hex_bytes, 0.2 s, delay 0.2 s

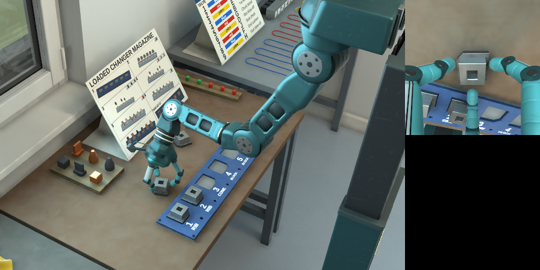R -72 1224 1269, 1 100 0, 62 0 78, 58, tips 0 -37 152, 32 18 152, -33 19 152. Base. Camera 1264, 3 63 77, 100 -5 0

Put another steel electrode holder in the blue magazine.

8008008008008008009C6800800800800800800800800800800800800
